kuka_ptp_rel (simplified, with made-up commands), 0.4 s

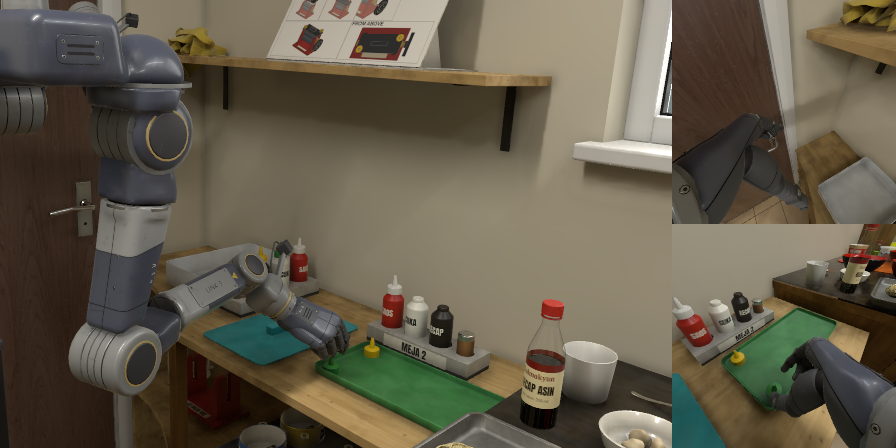R joints -5 -6 -12 98 -43 -62 109, 477 -196 66, 54 18 -82, 34 -94 1, 21, tips 15 21 125, 15 71 126, 7 43 74, -10 40 66, -21 39 59. L joints 88 98 -61 111 64 -98 107, 437 458 463, 47 -7 -88, -14 -99 0, 96, tips 15 12 123, 21 -106 124, 4 -106 125, -13 -107 122, -28 -104 102. Torso joints 713. Base. Camera -383 -975 602, 72 65 -25, 68 -73 5

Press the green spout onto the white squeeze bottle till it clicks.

R: PTP_REL {A1 -0.02, A2 2.14, A3 -0.18, A4 -5.80, A5 -0.35, A6 2.28, A7 2.79}
R: GRIP(10.4)
R: SET_thumb({thumb_x -0.1, thumb_y 7.0, thumb_z 0.0})
R: SET_index({index_x 0.7, index_y -8.9, index_z -0.2})
